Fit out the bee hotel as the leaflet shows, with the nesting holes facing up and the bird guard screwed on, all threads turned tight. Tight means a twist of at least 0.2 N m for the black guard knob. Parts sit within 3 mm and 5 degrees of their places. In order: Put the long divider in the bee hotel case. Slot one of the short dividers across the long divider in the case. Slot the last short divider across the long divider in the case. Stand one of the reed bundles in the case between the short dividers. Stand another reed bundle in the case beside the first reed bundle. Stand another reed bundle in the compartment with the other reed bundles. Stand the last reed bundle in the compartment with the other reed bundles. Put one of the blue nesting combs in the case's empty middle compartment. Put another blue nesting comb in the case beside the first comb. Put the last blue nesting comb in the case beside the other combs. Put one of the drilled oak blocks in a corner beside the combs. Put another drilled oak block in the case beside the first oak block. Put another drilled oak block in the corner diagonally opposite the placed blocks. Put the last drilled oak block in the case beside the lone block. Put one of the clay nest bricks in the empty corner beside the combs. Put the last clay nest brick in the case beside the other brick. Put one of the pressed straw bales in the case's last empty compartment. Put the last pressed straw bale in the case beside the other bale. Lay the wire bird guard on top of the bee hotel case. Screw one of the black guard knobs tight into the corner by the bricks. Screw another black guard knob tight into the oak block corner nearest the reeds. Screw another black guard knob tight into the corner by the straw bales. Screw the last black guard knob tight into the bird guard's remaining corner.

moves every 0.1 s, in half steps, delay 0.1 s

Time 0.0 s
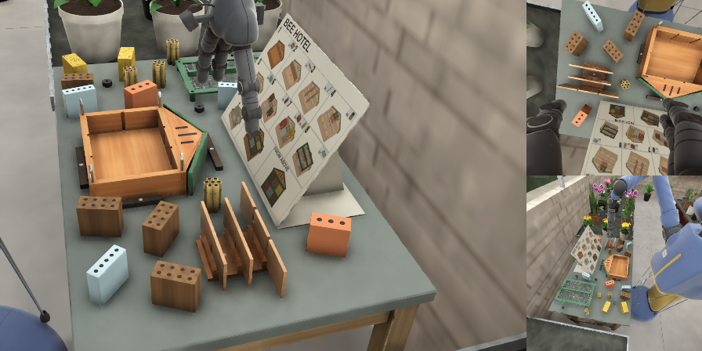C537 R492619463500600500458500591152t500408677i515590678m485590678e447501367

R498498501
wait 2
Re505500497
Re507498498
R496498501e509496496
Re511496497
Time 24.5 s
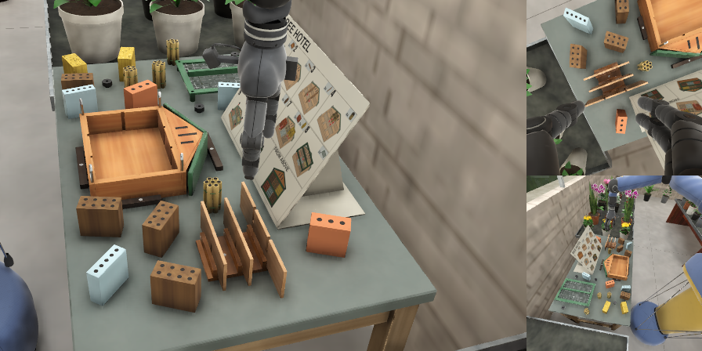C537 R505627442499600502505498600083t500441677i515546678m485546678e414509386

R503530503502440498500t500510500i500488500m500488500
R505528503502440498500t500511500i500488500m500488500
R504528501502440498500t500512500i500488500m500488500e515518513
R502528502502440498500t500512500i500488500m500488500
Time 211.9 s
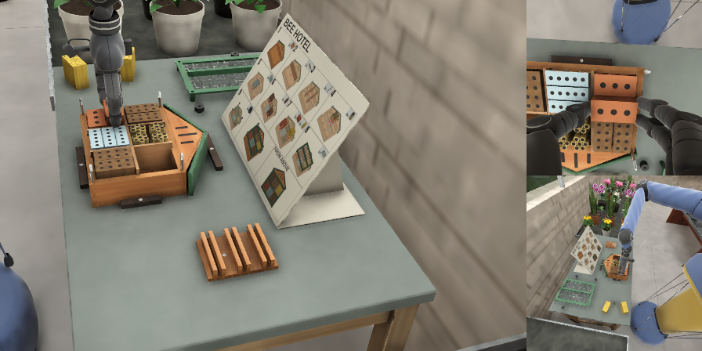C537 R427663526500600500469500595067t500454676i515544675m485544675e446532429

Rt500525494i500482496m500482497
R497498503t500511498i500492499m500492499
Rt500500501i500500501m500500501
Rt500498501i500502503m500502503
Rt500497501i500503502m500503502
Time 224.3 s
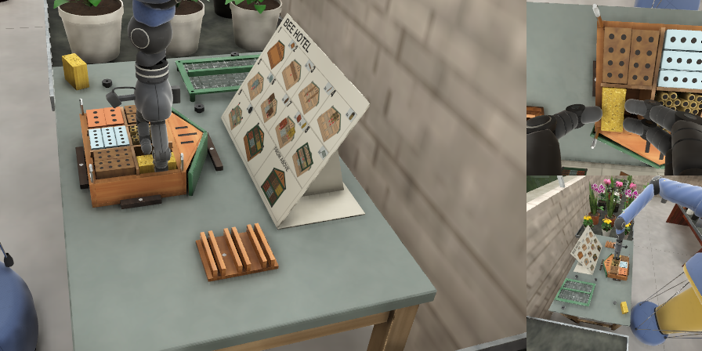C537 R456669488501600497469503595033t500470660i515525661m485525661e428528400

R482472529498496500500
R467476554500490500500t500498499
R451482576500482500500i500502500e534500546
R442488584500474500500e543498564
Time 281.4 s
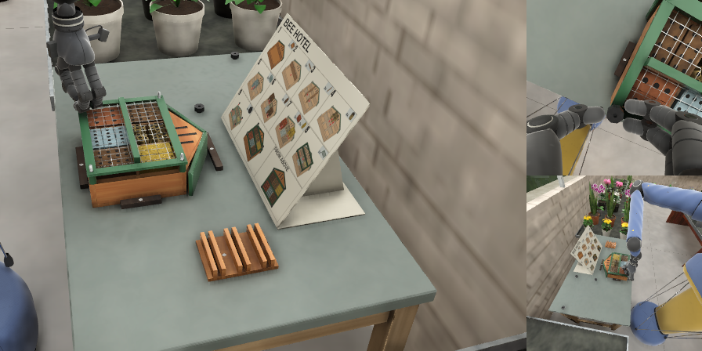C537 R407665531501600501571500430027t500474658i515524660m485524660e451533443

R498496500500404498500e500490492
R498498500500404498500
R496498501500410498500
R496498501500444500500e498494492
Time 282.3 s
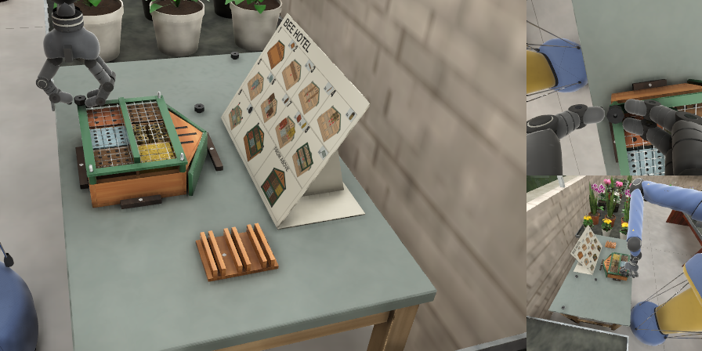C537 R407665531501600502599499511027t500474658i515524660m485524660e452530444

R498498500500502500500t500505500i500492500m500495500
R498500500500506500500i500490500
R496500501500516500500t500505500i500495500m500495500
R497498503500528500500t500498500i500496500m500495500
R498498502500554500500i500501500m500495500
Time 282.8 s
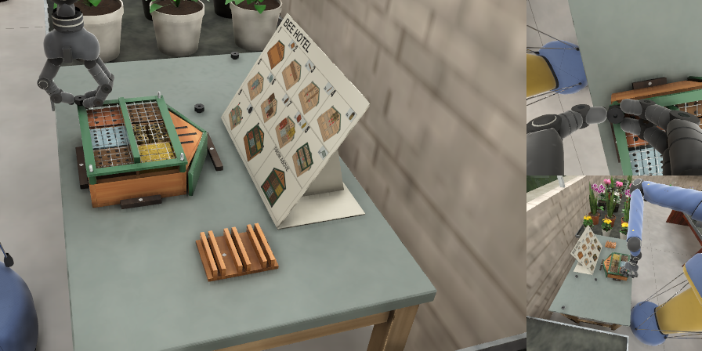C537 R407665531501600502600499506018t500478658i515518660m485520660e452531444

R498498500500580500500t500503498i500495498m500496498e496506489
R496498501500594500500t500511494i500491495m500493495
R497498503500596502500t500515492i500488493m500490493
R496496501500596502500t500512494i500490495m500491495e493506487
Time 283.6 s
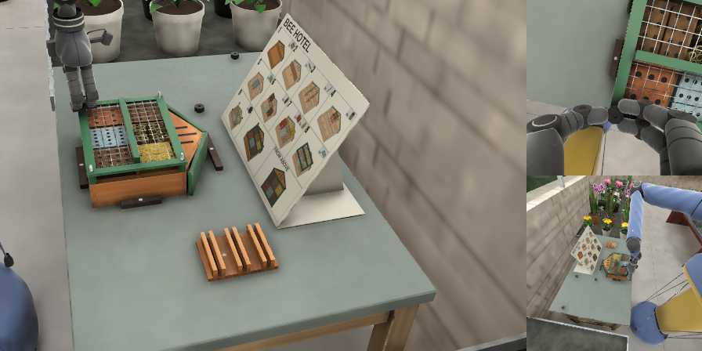C537 R408665532501600502537501407012t500481657i515515659m485515659e451534442

R498496500500596500500t500509496i500491496m500494497
R498496500500596502500t500508496i500492496e493506485
R496498499500596502500i500493497m500495498
R496498499500594500500t500507497
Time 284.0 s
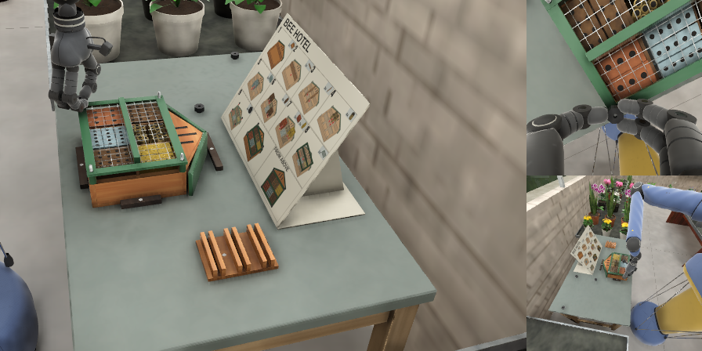C537 R408665532500600502466502406012t500480658i515515660m485515659e450535441

R496496499500594500500i500494497m500496498e495504487
R496498499500596500500t500507497
R496498501500594500500
R496496499500594500500e494508483
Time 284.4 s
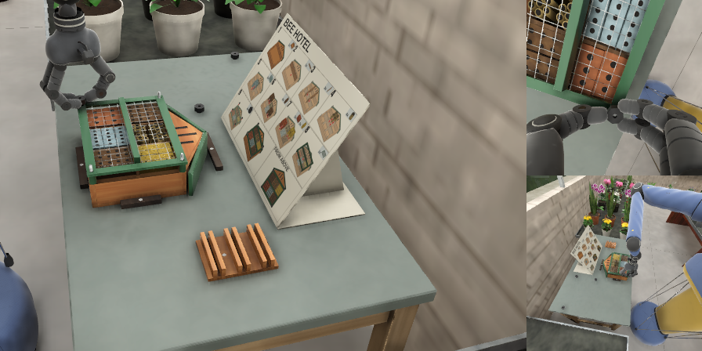C537 R408665532501600502413501451013t500480658i515514660m485515660e450537440

R496498499500594500500
R496498501500594502500t500507497e495502487
R496496501500594502500
R494498499500596500500
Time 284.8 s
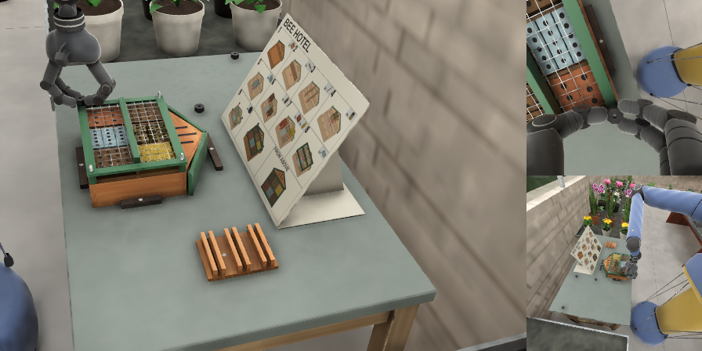C537 R408665531500600502402500519013t500480658i515515660m485515660e449538439

R494498499500596500500e495506487
R496496501500594500500
R494498501500596500500
R494498501500596500500e496508489
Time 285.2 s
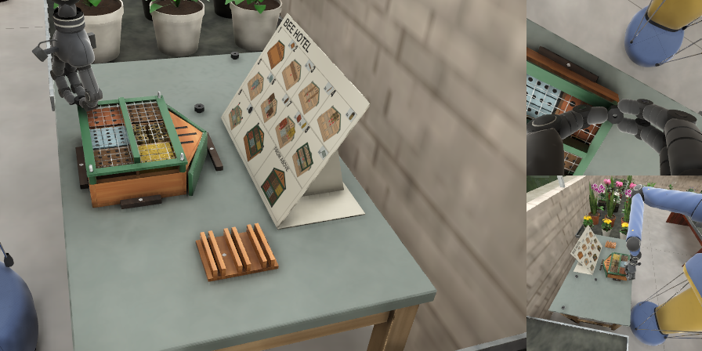C537 R408665531501600502438499579013t500480658i515515660m485515660e449539438

R494496501500594502500
R494496501500594502500e495502487
R494498501500594500500
R494498501500596500500
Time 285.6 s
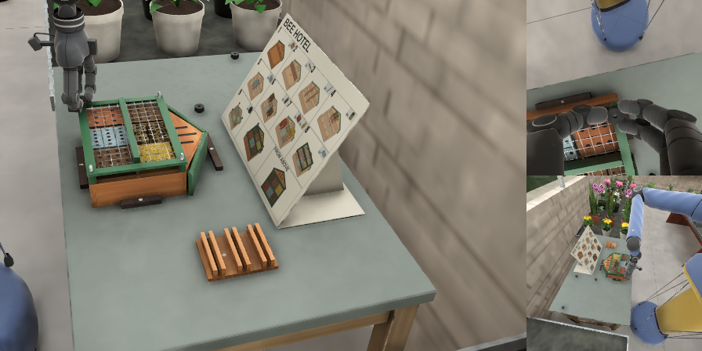C537 R408665531500600502505498600013t500480658i515515660m485515660e448541438

R494496501500594500500e496504489
R496496501500596500500
R497496503500596500500e496504491
R497496503500574500500
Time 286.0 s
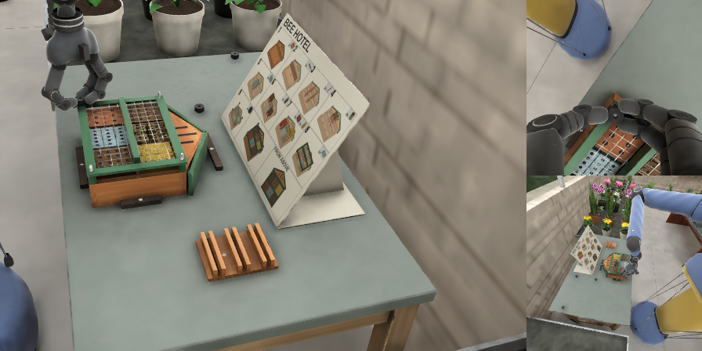C537 R407665531501600501569498572013t500480658i515515660m485516660e448542437

R496498501500534500500
R496496501500510500500
Rt500505497i500495498m500496498
Rt500504498m500497498
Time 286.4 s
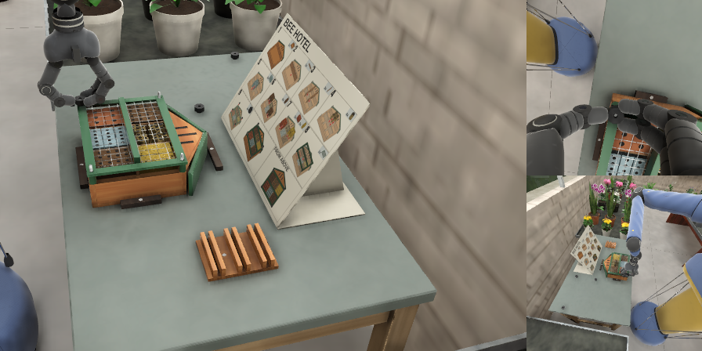C537 R407665531501600502589499545013t500480658i515515660m485516660e448543437

R496496501500498498500t500502499i500498499m500498499
R496496501500494498500t500501500i500499500m500499500
R496496501500482500500t500499500i500501500m500501500
R498496500500464500500t500497500i500502500m500503500
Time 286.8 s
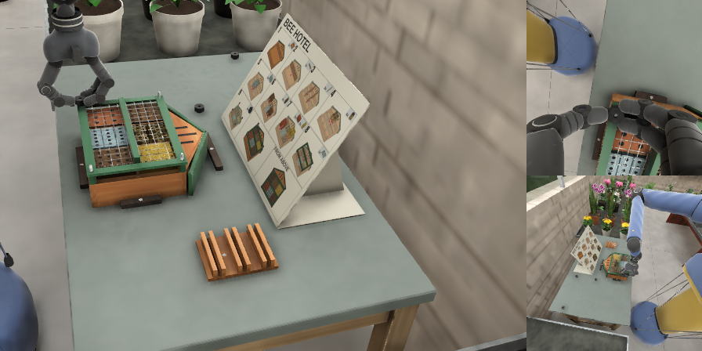C537 R407665531501600501589498547014t500480658i515516660m485517660e448543437

R498496500500442500500t500496499i500503499m500504499e498490492
R498496500500422498500t500494500i500507499m500507500
R498496502500410498500t500497500i500507499
R498498502500408500500i500505500m500503500e498492492
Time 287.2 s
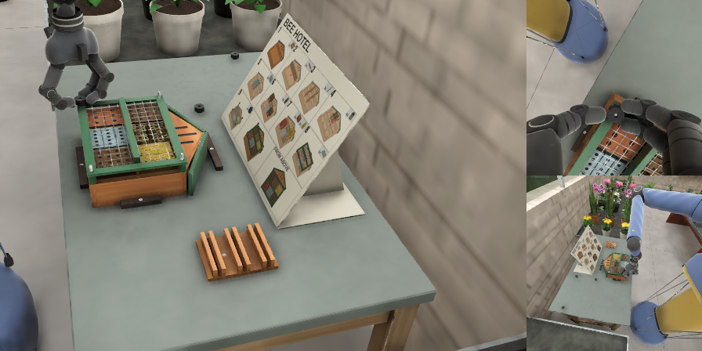C537 R407665531501600502562498578022t500476658i515520660m485521660e448542437

R498498500500406500500i500502500
R498498500500406498500
R498498500500406498500i500499500e499494494
R498496500500406498500
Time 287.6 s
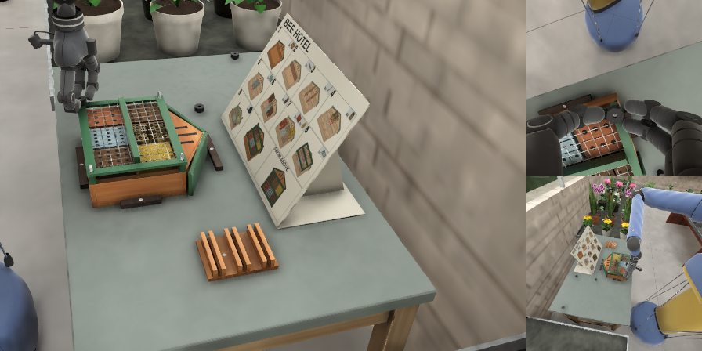C537 R408665531501600502497498600027t500474658i515524660m485524660e448541438

R498496502500406498500
R498498502500406498500e499494494
R498498502500408500500
R498496502500406500500
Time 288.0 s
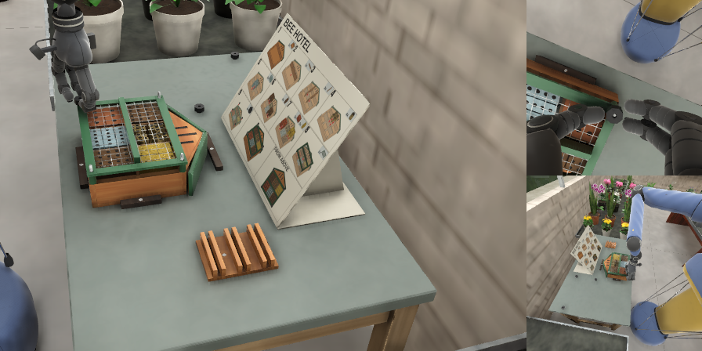C537 R408665531501600502433499574027t500474658i515524660m485524660e449539438

R496498501500406498500e500492498
R496498501500406498500
R497498503500406498500
R498496502500406498500e499492496
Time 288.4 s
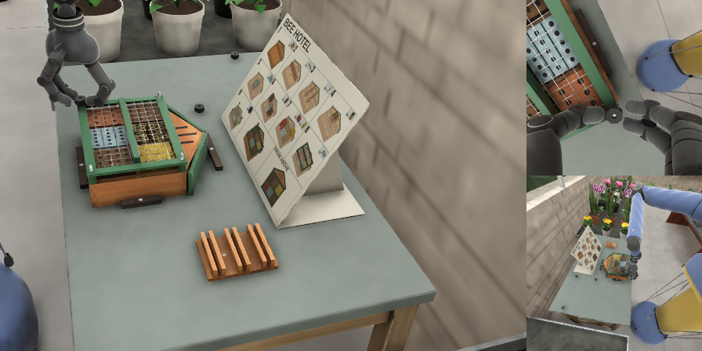C537 R408665531501600502401500513027t500474658i515524660m485524660e449538439

R497496503500408498500
R497498503500408498500
R496498501500406500500e497496495
R498496500500406500500
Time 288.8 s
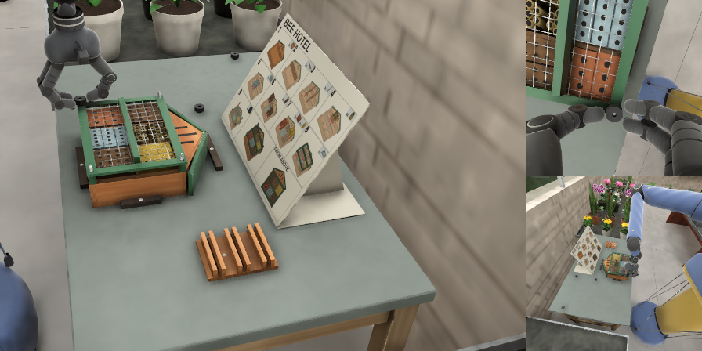C537 R408665532501600502416502446027t500474658i515524660m485524660e450537440

R498496500500406498500e500490498
R496498501500404498500
R495498503500402498500
R496498501500402500500e497494497
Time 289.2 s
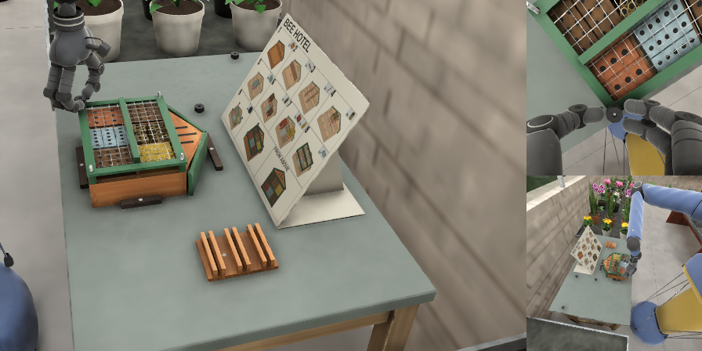C537 R408665532501600502473502404027t500474658i515524660m485524660e450535441

R496498501500402500500
R498496500500404498500e499492496
R496496501500406498500
R496498501500406498500e500492498
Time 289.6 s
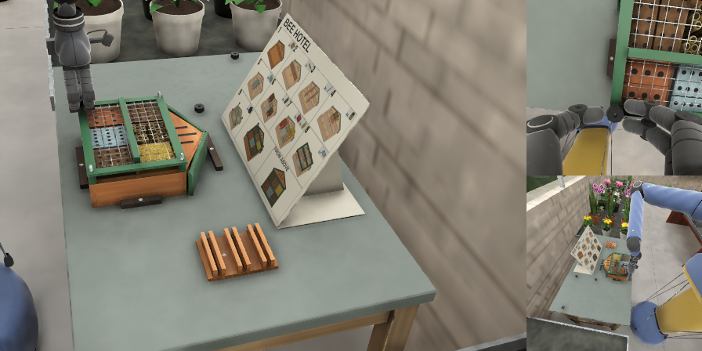C537 R407665532501600501544501410027t500474658i515524660m485524660e451534442

R496498501500406500500
R496498501500408500500
R498498500500436500500e497496495
R498496500500472500500
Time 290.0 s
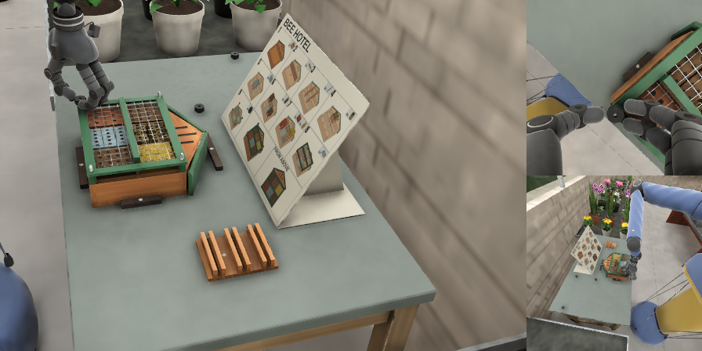C537 R407665532501600501592500460027t500474658i515524660m485524660e451532443

hold
R496498501
hold
hold
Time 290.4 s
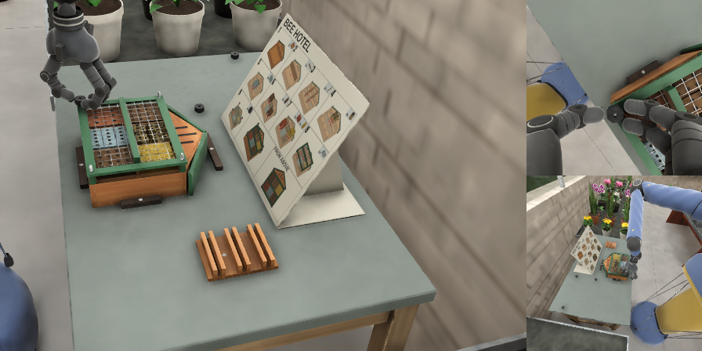C537 R407665532500600502596500472027t500474658i515524660m485524660e451532443

R498498500500502498500t500506500i500494500m500494500
R498498500500506498500t500504500i500496500m500496500
R496498501500514500500t500504499i500497499m500497499
R497498503500528500500t500508496i500494497m500494497
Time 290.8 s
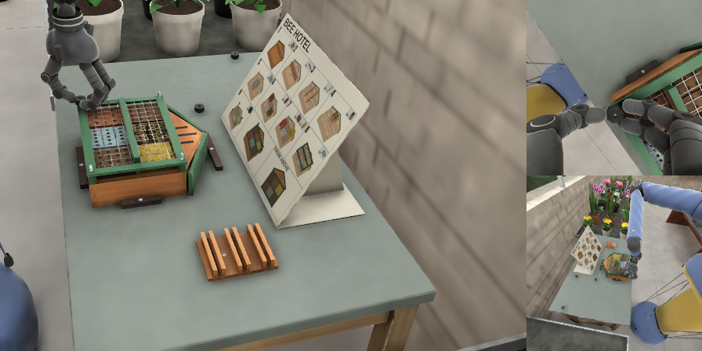C537 R407665531501600501595500470020t500478658i515520660m485520660e451532444

R498498502500556500500t500513493i500490495m500489495e497502488
R498498502500580500500t500513493i500489495m500489495
R498496502500592500500t500514493i500489495m500490496
R498496500500596502500i500489495e493506485
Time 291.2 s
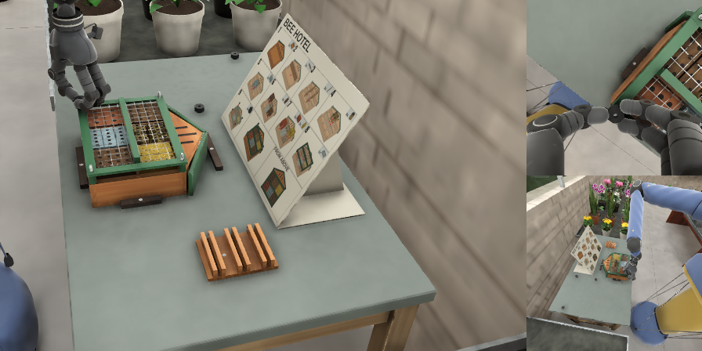C537 R407665532501600501577500436013t500481657i515517658m485516658e451533443

R500496500500596502500t500514493m500490495
R500496500500596500500
R498498498500596500500m500490495e495506485
R498498498500594500500
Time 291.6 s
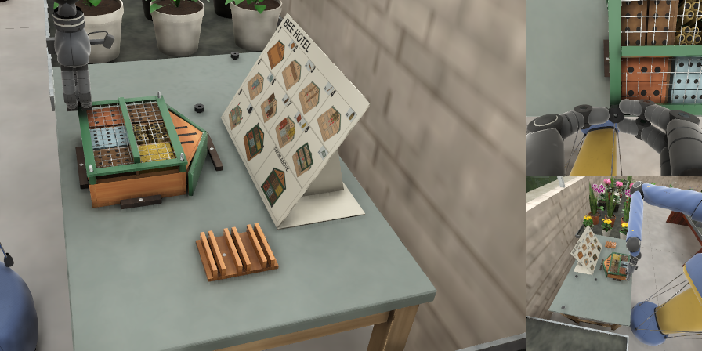C537 R408665532500600501516501401012t500482657i515516658m485516658e451535442

R498496498500594500500
R497496497500594502500e492504481
R497498497500594502500
R495498497500594500500
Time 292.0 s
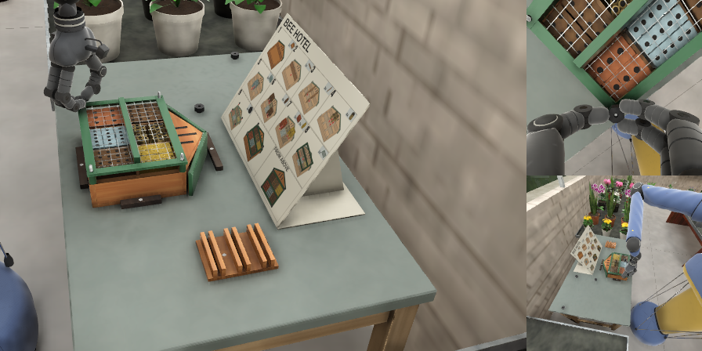C537 R408665532500600502447502415012t500481657i515516658m485515658e450536441

R495496497500594500500e493508485
R495496497500594500500i500490496m500491496
R493498497500594500500e496504482
R493498497500594502500
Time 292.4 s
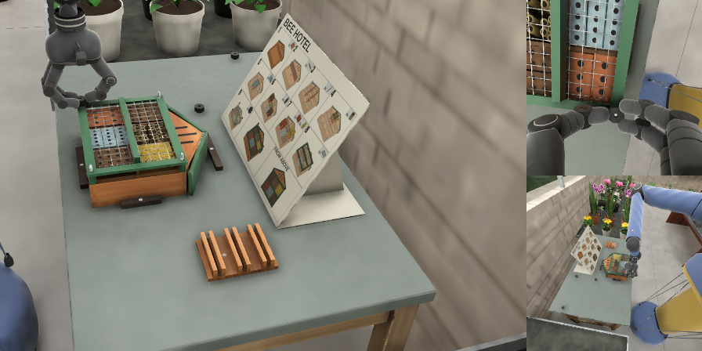C537 R408665532501600502405501470012t500482657i515516659m485516659e450537440

R493496497500594502500e494502483
R494496499500588500500t500513493i500491496
R492498500500578500500
R492498500500570500500t500512493
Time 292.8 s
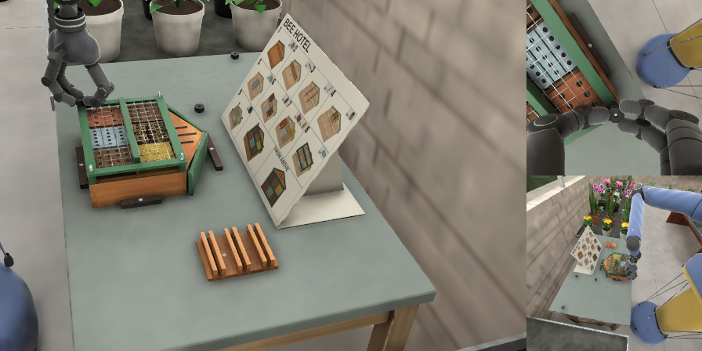C537 R408665531501600502407500538012t500482658i515516659m485516659e449538439

R492498500500568500500e496504491
R492498500500568500500e497500495
R492498502500568500500
R492496502500566500500
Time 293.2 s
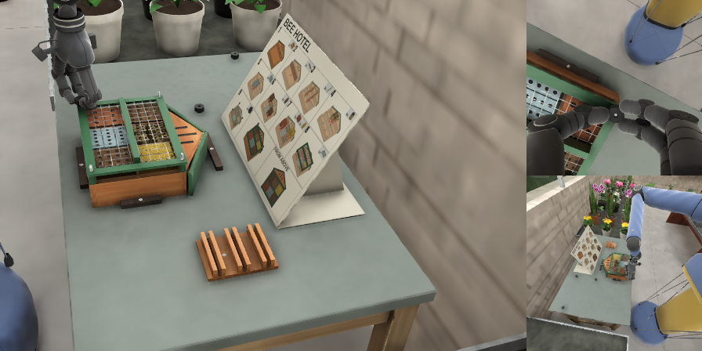C537 R408665531501600502439499579012t500481657i515516659m485516659e449539438

R492496502500566500500
R492498502500568500500e496506491
R492498502500568500500e496504493
R493498504500570500500e498502492
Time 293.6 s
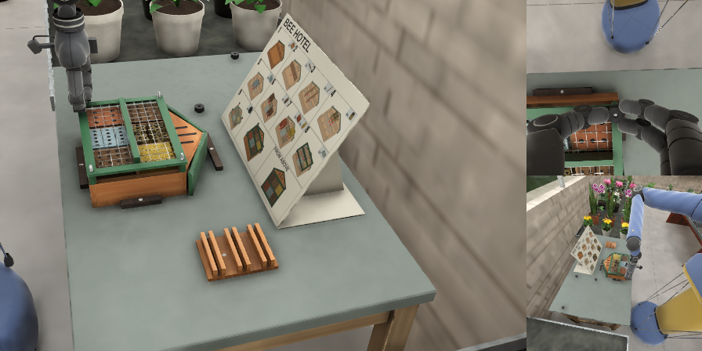C537 R408665531501600502484498599012t500481657i515516659m485516659e448541438

R495498503500570500500e496506491
R495496503500558500500
R498498500500500500500
hold
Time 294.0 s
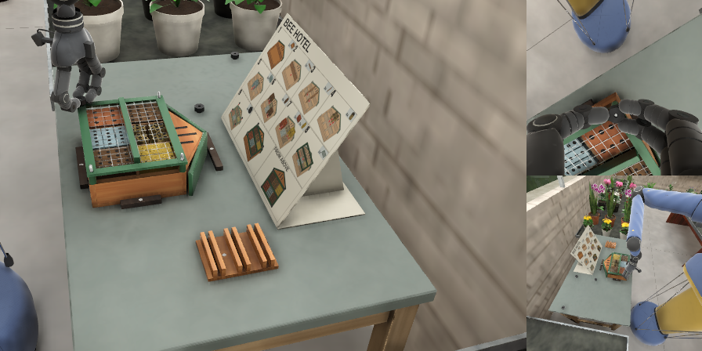C537 R408665531501600502532498595013t500481658i515516659m485517659e448542437

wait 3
Rt500512494i500492497
Rt500506498i500496499m500495498
R497496503t500499500i500499500m500499500
Rt500498500i500501500m500501500
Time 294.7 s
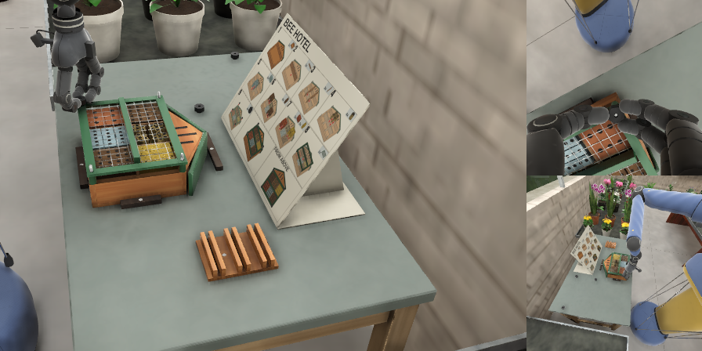C537 R408665531501600502522498598013t500481658i515516659m485516659e448542437

Rt500497499i500503499m500503499
Rt500497499i500504499m500504499
R498498500t500491502i500511500m500510500
Rt500491501i500512501m500510501
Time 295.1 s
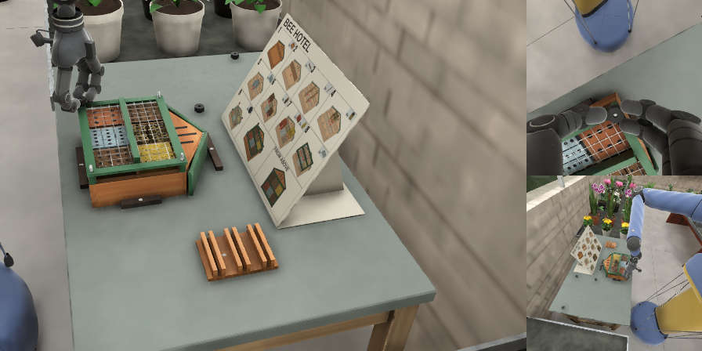C537 R408665531501600502522498597019t500477657i515519659m485519659e448542437

Rt500494501i500508501m500507501
hold
hold
Rt500501500
hold
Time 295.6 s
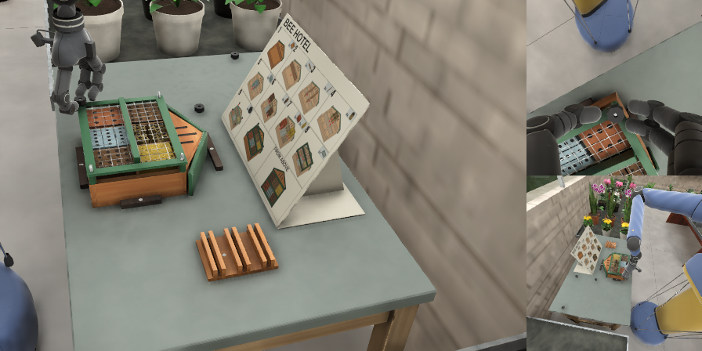C537 R408665531501600502523498597036t500470659i515529660m485528660e448542437

hold
R496496501
hold
R498494500
R498480502
R499460504e501474494
R514454526500494500500e507470513
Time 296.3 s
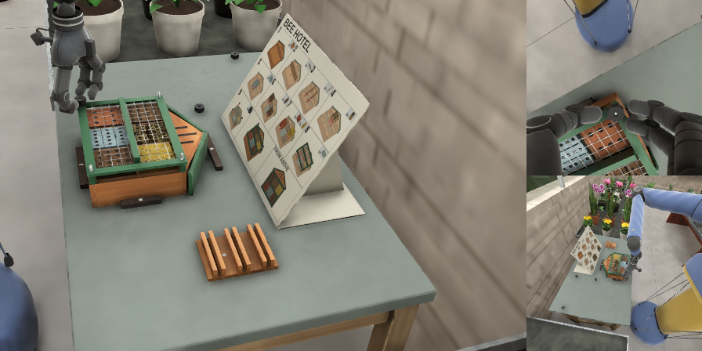C537 R408664531501600502523498597036t500470659i515529660m485528660e448541437

R537462557500486500500e517472539
R555478582498472500500e525480560
R563494593498458500500e524492573
R563506593500444500500e520498571
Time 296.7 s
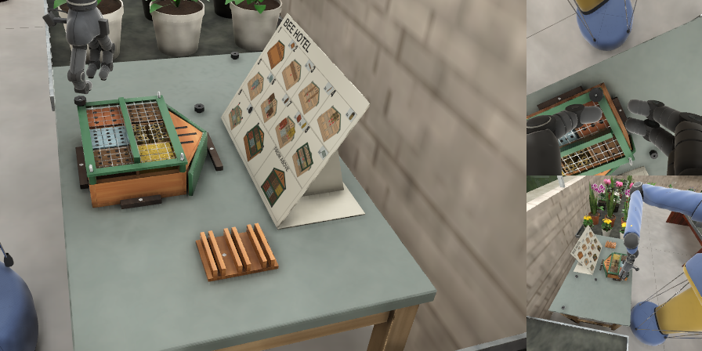C537 R415656541501600502511498599036t500470659i515529660m485528660e452535446

R563512591502430500500e517496570
R562514589502420500500e516496572
R559512585502416498500e515480581
R557512584502414498500e513478581
